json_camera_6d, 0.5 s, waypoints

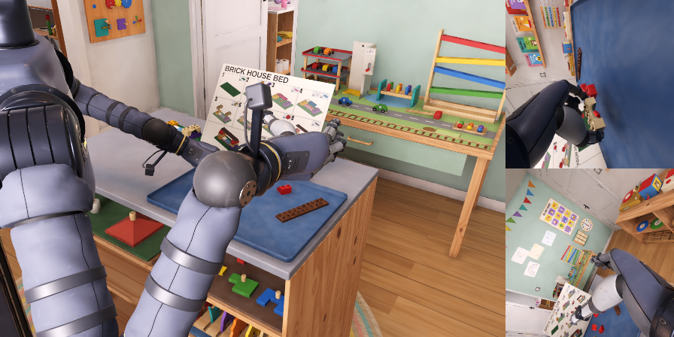R 73 -75 666, 0 -50 87, 98 18 10, 96, tips 15 -12 123, 21 106 124, 4 106 125, -13 107 122, -28 104 102. L -92 12 1242, 53 32 79, -71 -34 62, 37, tips 16 -11 124, 16 -83 126, 6 -44 67, -10 -40 60, -21 -40 54. Base. Camera 1421, 2 -88 -47
{"right": {"position": [0.073, -0.075, 0.666], "rotation": [0.206, -0.850, -0.486, 0.979, 0.178, 0.104], "gripper": 0.096, "thumb": [0.015, -0.012, 0.123], "index": [0.021, 0.106, 0.124], "middle": [0.004, 0.106, 0.125], "ring": [-0.013, 0.107, 0.122], "little": [-0.028, 0.104, 0.102]}, "left": {"position": [-0.092, 0.012, 1.242], "rotation": [-0.467, 0.883, -0.041, -0.707, -0.345, 0.618], "gripper": 0.037, "thumb": [0.016, -0.011, 0.124], "index": [0.016, -0.083, 0.126], "middle": [0.006, -0.044, 0.067], "ring": [-0.010, -0.040, 0.060], "little": [-0.021, -0.040, 0.054]}, "base": [0.000, 0.000, 0.000]}

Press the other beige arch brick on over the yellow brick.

{"right": {"position": [0.073, -0.075, 0.666], "rotation": [0.206, -0.850, -0.486, 0.979, 0.178, 0.104], "gripper": 0.096, "thumb": [0.015, -0.012, 0.123], "index": [0.021, 0.106, 0.124], "middle": [0.004, 0.106, 0.125], "ring": [-0.013, 0.107, 0.122], "little": [-0.028, 0.104, 0.102]}, "left": {"position": [-0.092, 0.006, 1.239], "rotation": [-0.467, 0.883, -0.041, -0.707, -0.345, 0.618], "gripper": 0.022, "thumb": [0.017, -0.040, 0.118], "index": [0.018, -0.054, 0.120], "middle": [0.006, -0.044, 0.063], "ring": [-0.010, -0.042, 0.056], "little": [-0.021, -0.041, 0.052]}, "base": [0.000, 0.000, 0.000]}
